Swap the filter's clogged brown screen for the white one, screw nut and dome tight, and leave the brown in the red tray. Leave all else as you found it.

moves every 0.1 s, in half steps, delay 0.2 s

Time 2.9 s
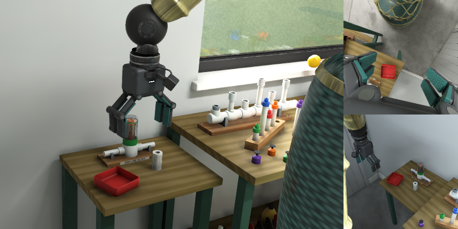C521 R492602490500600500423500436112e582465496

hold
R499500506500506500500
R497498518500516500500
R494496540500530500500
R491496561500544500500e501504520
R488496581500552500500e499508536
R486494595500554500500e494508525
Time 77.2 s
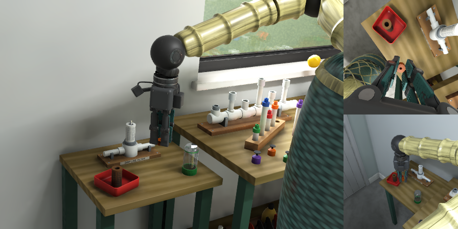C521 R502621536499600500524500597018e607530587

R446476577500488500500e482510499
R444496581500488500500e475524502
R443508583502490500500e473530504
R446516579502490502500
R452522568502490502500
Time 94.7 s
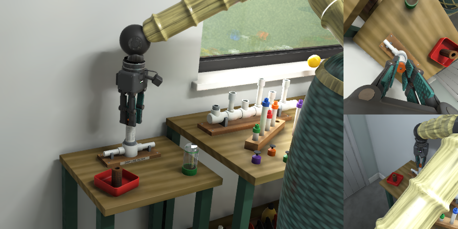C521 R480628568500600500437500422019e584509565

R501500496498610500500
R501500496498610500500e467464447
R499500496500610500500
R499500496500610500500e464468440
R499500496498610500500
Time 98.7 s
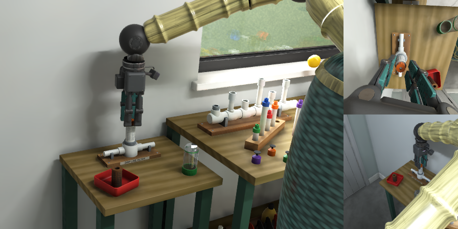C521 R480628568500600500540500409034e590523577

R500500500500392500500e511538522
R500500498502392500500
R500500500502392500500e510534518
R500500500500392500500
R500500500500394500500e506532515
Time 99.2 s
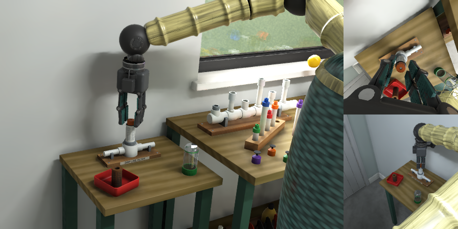C521 R480628568500600500599500485034e593532583

R500500500500408500500
R500500500500428500478e503520508
R500500500500458500500
hold
R500498500500520500500
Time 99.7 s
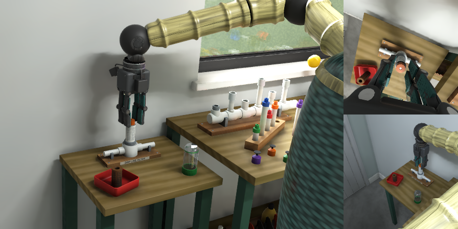C521 R480628568500600500575500566034e595539586

R500498500500552500500e497488495
R500498500500580500500
R500498500500596500500e494472487
R500498500500604500500e492474487
R500498500500606500500
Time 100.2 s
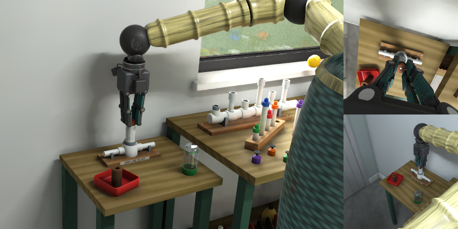C521 R480628568500600500593500536019e594536585

R500498500500604500500e490468482
R500498500500604500500
R500498500500606500500e490468482
R500498498500606500500
R500498498500604500500e489466478
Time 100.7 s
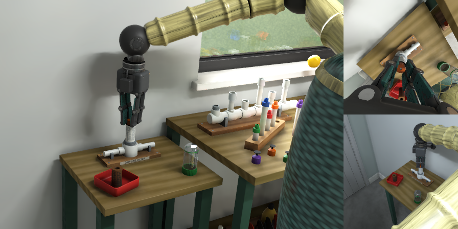C521 R480628568500600500582500443019e592528580

R500498498500606500500
R500498498498606500500e486464474
R500498498498604500500
R500498498500604500500e484462469
R500500498500606500500
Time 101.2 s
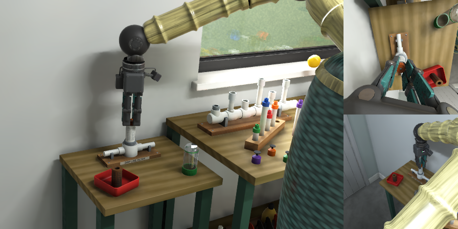C521 R480628568500600500499500400019e588518573

R500500498500604500500
R500500498500604500500e478460460
R500500498500604500500
R500500498498604500500e476462456
R498500498498606500500
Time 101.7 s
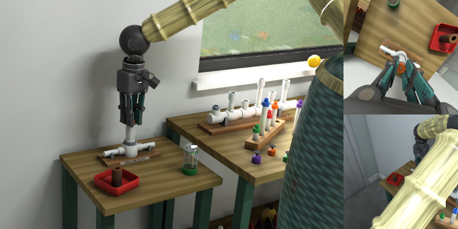C521 R480628568500600500417500445019e582507563

R499500496500606500500e471464447
R499500496500604500500
R499500496500604500500
R499500496500604500500e465470438
R499500496500604500500
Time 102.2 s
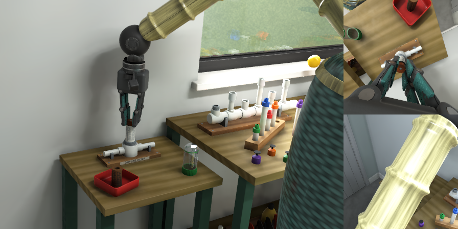C521 R480628568500600500404500529019e576499552

R499500496500606500500e463476436
R499500496500604500500
R499500496500590500500
R499500496500572500500
R499500496500544500500
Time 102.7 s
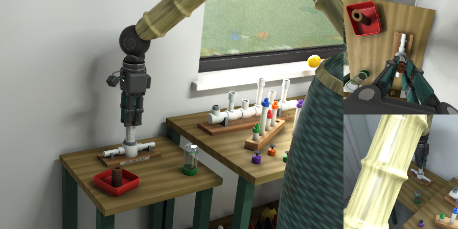C521 R480628568500600500475500597019e564492532

R499500496
hold
hold
R499500496498498502515
R499500496498490502500e510502516
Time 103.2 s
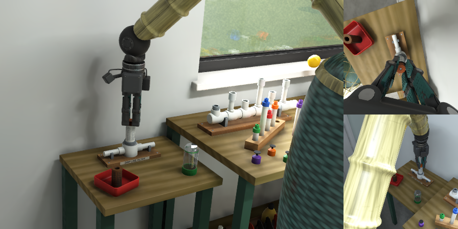C521 R480628568500600501501499600018e562491528

R500500498500468500500
R500500500500444500500e524508540
R500500500500418500500
R500500502500404500500e539518566
R500498500500412500500
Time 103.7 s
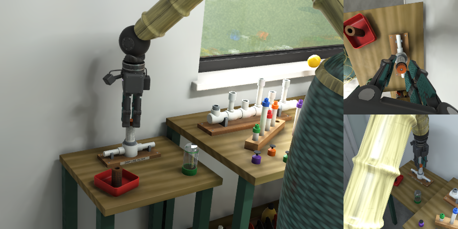C521 R480628568500600500478500598033e565492533

R500498500500430500479
R500500500500456500500
R500500500500484500500e508506513
R500500500500518500500
R500500498500544500500
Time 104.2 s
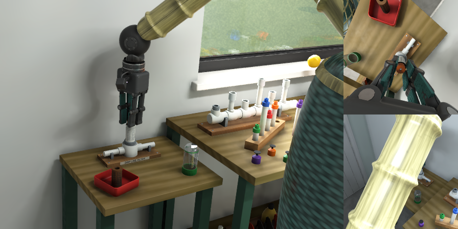C521 R480628568500600500420500560020e572496546

R500500498500556500492e480488469
R498500498500556500500
R498500498500540500500
R498500498500518500500
R498500498500506500504
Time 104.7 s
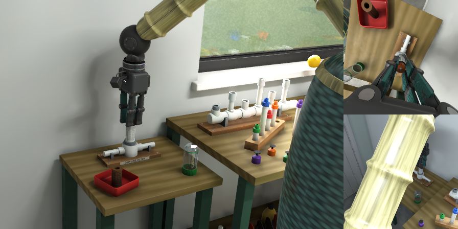C521 R480628568500600500448500585019e568494539

hold
hold
hold
R498500498500526502500
R499500496500552502500e484492471
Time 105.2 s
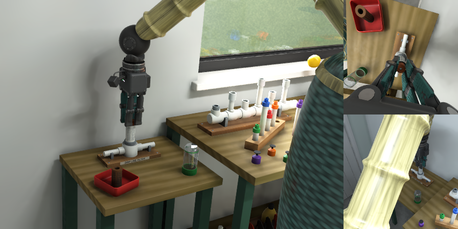C521 R480628568500600500451500587018e568493538

R499500496500564500500
R499500496500562500500
R499500496500542500500
hold
hold
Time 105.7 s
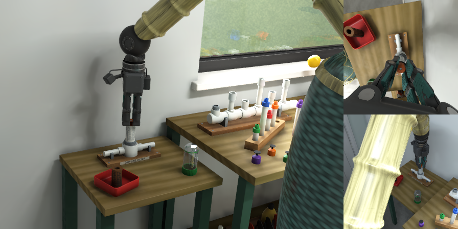C521 R480628568500600501493499600019e563491530

R501500496498500500515
R501500496498494500500
R500500500500478500500
R500500500500460500500e520506531
R500500500500442502500
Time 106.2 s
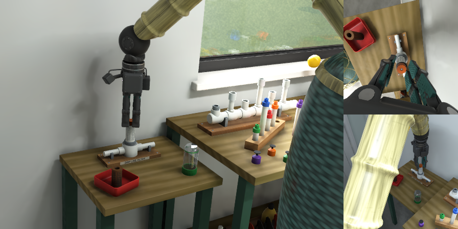C521 R480628568500600500487500599034e563492531

R500500500500428502500
R500498500500422500500e531516551
R500498500500422500500
R500500502500434500500
R500500500500448500478
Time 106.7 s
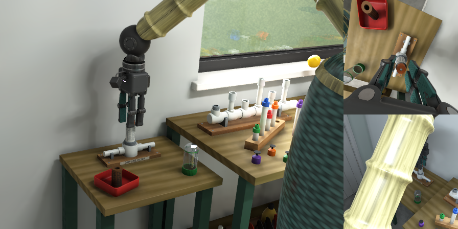C521 R480628568500600500430500572034e571495543

R498500498500468500500e511510522
R500500500500490500500
R500500500500526500500
R500500500500556500500e482486469
R500500498500570500492
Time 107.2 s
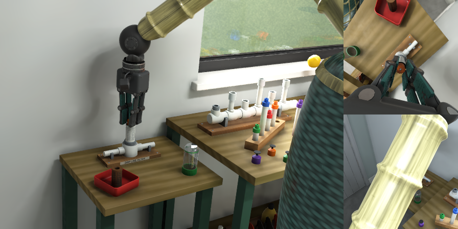C521 R480628568500600500418500557020e573496547

R499500496500568500500
R498500498500546500500
hold
R500500498500510500500
hold
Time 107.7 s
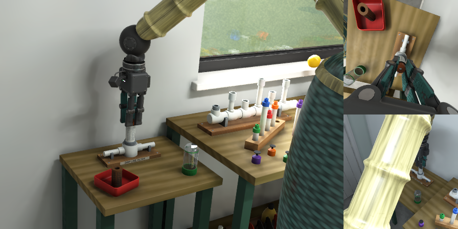C521 R480628568500600500449500586019e568493539

R500500498500504500490
hold
R498500498500510500500
R499500496500544500500e487496480
R499500496498576500500
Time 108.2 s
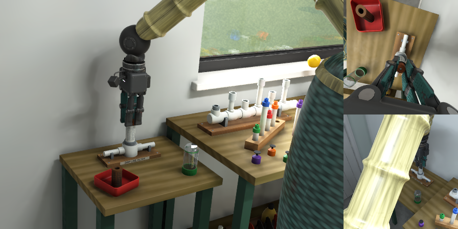C521 R480628568500600500451500587019e568493538

R499500496500560502500
R499500496500526500500
hold
hold
R499500496500504502521
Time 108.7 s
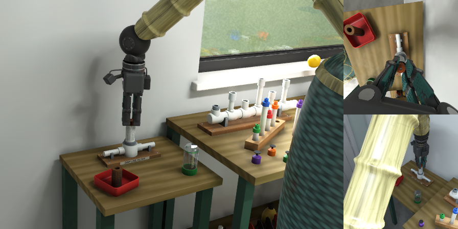C521 R480628568500600500485500599018e564492532

hold
R498500498500504500500
hold
R500498500500500500500
R500488500500484500500
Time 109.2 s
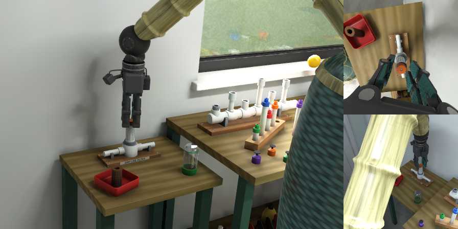C521 R479628568500600501486499599039e564492532

R500476500500464500525
R502464500500438500500
R508460499500416500500e555496551
R524470491500406500500e566498560
R545488484500404500500e570498559
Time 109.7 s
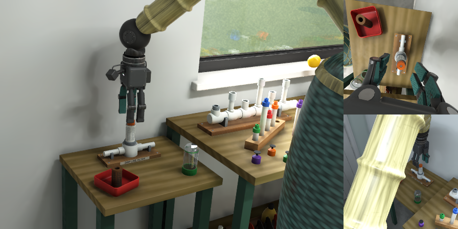C521 R480621568500600500446499584064e572490538

R567506473500402500500e577498556
R584516468500402500500e583500555
R592524465500402498500e583504555
R592526465500402498500e581510554
R590528465498404498500e581516554
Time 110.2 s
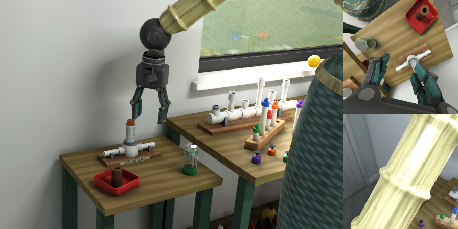C521 R496622562499600500402499518064e588490550

R590528467498404498500e579520552
R584526468500404500500e576524550
R573522470500408500500e568528544
R552516479500428498500e549526536
R532510489500450498500
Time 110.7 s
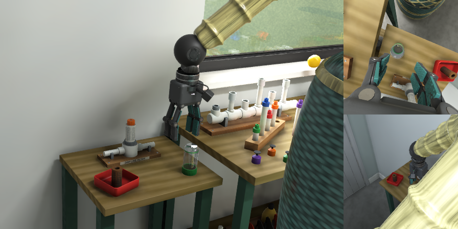C521 R521630552499600500431499428064e613495566

R513504494500474498500
hold
hold
R500500502
hold
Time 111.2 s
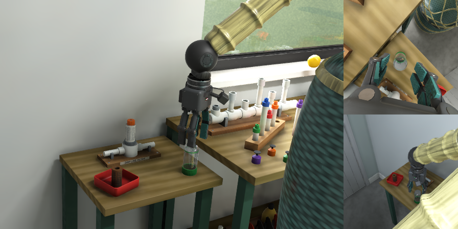C521 R525631550500600500450500413064e617497569

hold
R500510500500470500500
R500522500500436500500e507538531
R500532500500414500500e508554542
R500536500500402500500e506558543
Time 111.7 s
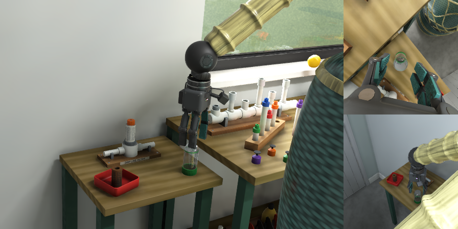C521 R525633551500600500471500404064e618501572

R498536500500396500500e504558539
R500536500500398500500e501554535
R500536500500416500500e498546528
R500536500502436500500e495536521
R500530498502464500500
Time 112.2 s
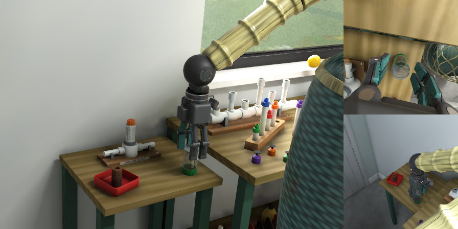C521 R525643551500600500555499417064e619516582

R500524498500488500466
hold
R500504500
hold
hold
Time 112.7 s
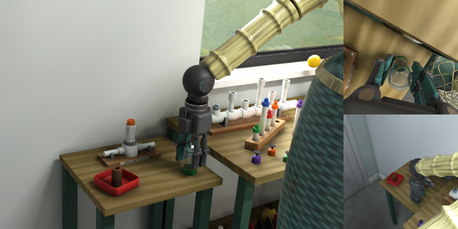C521 R525648551500600500568500427039e617519584

hold
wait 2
R498486500500492500500
R500468500500480500500
R500440498500462500500e535488499
R498418500500450500500e543486498
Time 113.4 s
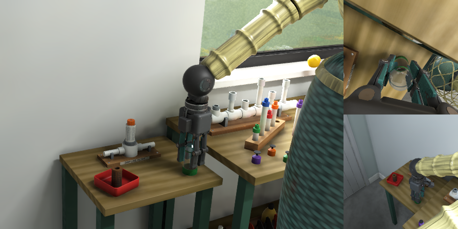C521 R525646551500600500571500430039e618518583

R481406507500442500500e533484495
R461408515500440500500e513490496
R438420523500440498500e484500498
R421434529500440500500e462510500
R408448533500440500500e445516500
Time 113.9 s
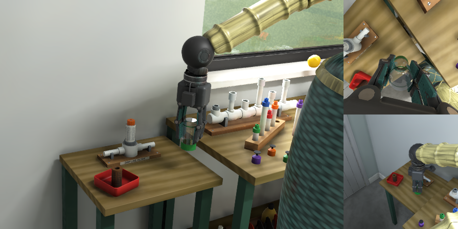C521 R520624553500600500596500472039e624515583

R404454536502440500500e437518499
R404456536502440500500e436522499
R404460534502440502500
R410470533502440502500
R419482530502440502500
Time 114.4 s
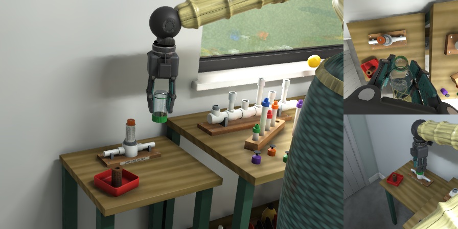C521 R495610562501600500596499527039e607521582

R442508522502440500500e453538503
R468532511502444500500e472544512
R489542506500458502500e488536512
R496534501500472502500e497524510
R500518500500486500500
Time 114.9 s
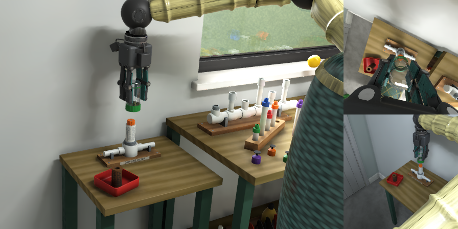C521 R480611568500600500569500572039e597530583

hold
hold
hold
R500510498500482500500
R500524498500464500500
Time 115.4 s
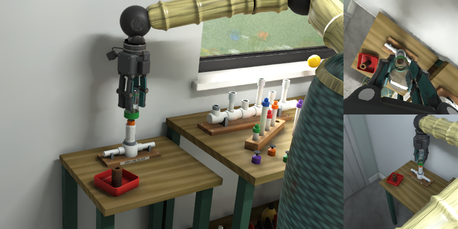C521 R480615568500600500562500578039e596531584

R500542498500452500500
R500554500502448500500e496540514
R500562498502446500500e496548516
R500558500500448500500
R500542500500464500500
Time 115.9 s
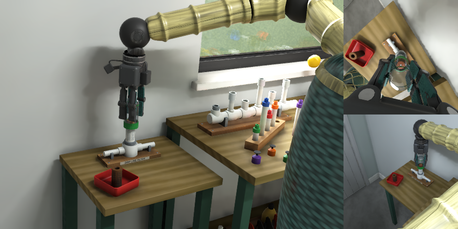C521 R480624568500600501529499596039e595537586

R500526500500484502500
R500516498
R500514500
R498514500
R498512500
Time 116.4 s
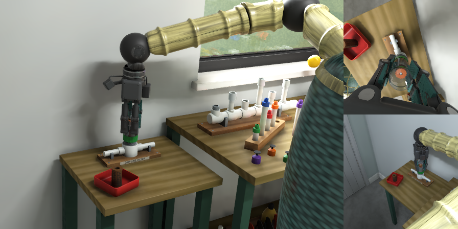C521 R480634568499600500508500600039e595544588

R500508498
hold
hold
R500508498500526500500e498502500
R500508498500556500500e496494497
R500508498500580500500e493486493
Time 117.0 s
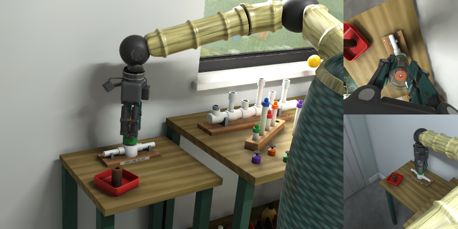C521 R480635568499600500508500600039e594545588

R500508498498596500500e491480491
R500508498498604500500e492478489
R500508498498608500500e492476489
R500508498498610500500e488474486
R500508498498610500500e490474486
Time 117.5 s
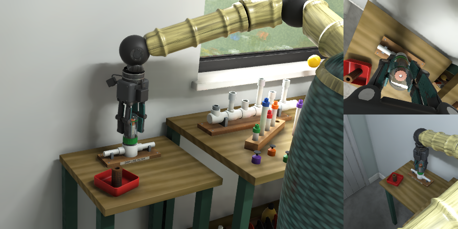C521 R480635568500600501579500562039e592538585

R500506498498610500500e490476486
R500506498500610500500
R500506498500610500500e487468480
R500506498500610500500
R500506498500610500500e485466478
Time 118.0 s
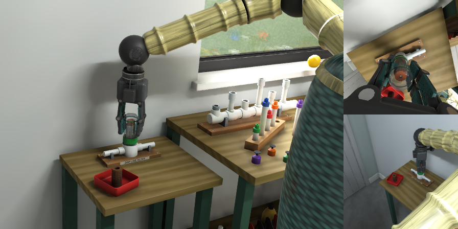C521 R480635568500600500597500476039e590532582

R498506498500610500500
R498506498500610500500e482464473
R498506498500610500500
R498506498500610500500e479462467
R498506498500610500500
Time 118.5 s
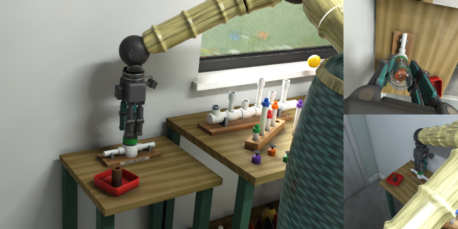C521 R480635568500600500522500402039e585520573

R498506498498610500500e474462460
R498506498498610500500
R498506498498610500500e472464457
R498506498498610500500
R499506496500610502500e467464449
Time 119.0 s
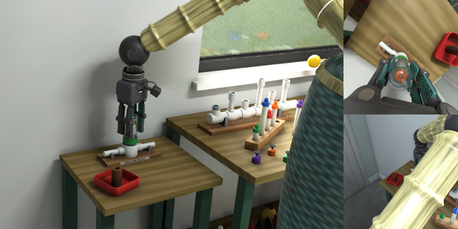C521 R480635568500600500430500429039e579509562

R499506496500610502500
R499506496500610500500e464468442
R499506496500610500500
R499506496500612502500
R499506496500610500500e459478435
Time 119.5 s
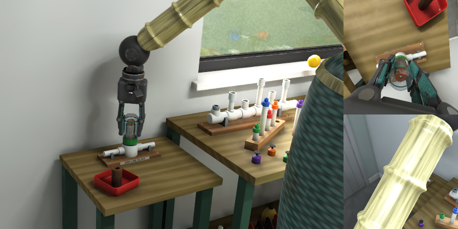C521 R480635568500600500402500521039e570500548

R499506496500594500500
R499506496500574500500
R499506496500544500500
hold
R499506496500504500500
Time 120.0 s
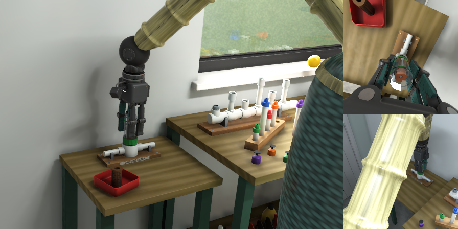C521 R480635568500600500449500586039e562496535

hold
R499506496500500500515
R499506496500498500500
R499504496500492500500
R500498500500472500500
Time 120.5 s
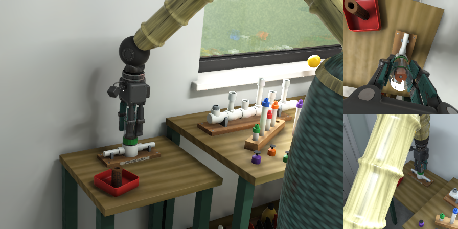C521 R480636568500600500452500588047e561496534

R502498500500450500500
R500500500500426500500e531514551
R500500500500406500500
R500500502500398500500
R500500500500396500500e539528562
